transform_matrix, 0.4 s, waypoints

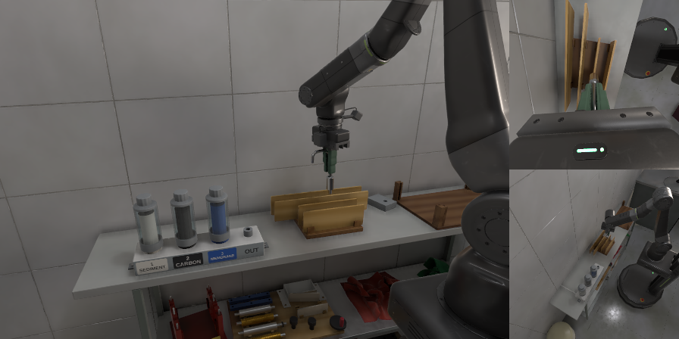R 499 116 192, 1 -5 -100, -97 -23 0, 8. Base. Camera -279 491 500, 92 -18 -34, -20 -98 -3
matrix: 0.231 -0.973 0.013 0.499 -0.971 -0.231 -0.053 0.116 0.055 -0.001 -0.998 0.192; gripper: 0.008
base: 0.000 0.000 0.000

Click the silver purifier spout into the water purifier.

matrix: 0.636 -0.771 0.042 0.477 -0.769 -0.637 -0.054 0.193 0.069 0.002 -0.998 0.189; gripper: 0.000
